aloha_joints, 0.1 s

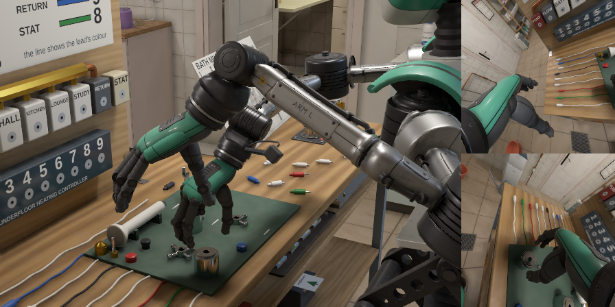R joints 89 -8 -92 83 62 -57 37, 383 275 93, 0 0 -100, 49 87 0, 63, tips 14 7 125, 24 85 125, 6 85 125, -10 40 66, -22 39 60. L joints 101 121 -68 129 83 -82 36, 312 494 273, 1 0 -100, -88 -47 -1, 96, tips 15 12 123, 21 -106 124, 4 -106 125, -13 -107 122, -28 -104 102. Torso joints 268. Base. Camera -152 1139 648, 46 -81 -36, -87 -49 0
[1.770, 2.115, -1.189, 2.259, 1.446, -1.433, 0.631, 1.00, 0.015, 0.012, 0.123, 0.021, -0.106, 0.124, 0.004, -0.106, 0.125, -0.013, -0.107, 0.122, -0.028, -0.104, 0.102, 1.555, -0.139, -1.610, 1.448, 1.087, -0.994, 0.646, 0.66, 0.014, 0.007, 0.125, 0.024, 0.085, 0.125, 0.006, 0.085, 0.125, -0.010, 0.040, 0.066, -0.022, 0.039, 0.060, 0.268, 0.000, 0.000, 0.000]

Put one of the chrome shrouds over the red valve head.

[1.769, 2.116, -1.191, 2.259, 1.445, -1.431, 0.631, 1.00, 0.015, 0.012, 0.123, 0.021, -0.106, 0.124, 0.004, -0.106, 0.125, -0.013, -0.107, 0.122, -0.028, -0.104, 0.102, 1.531, -0.151, -1.622, 1.439, 1.027, -1.010, 0.724, 0.62, 0.015, 0.011, 0.125, 0.024, 0.083, 0.125, 0.006, 0.084, 0.125, -0.010, 0.040, 0.066, -0.021, 0.039, 0.060, 0.268, 0.000, 0.000, 0.000]
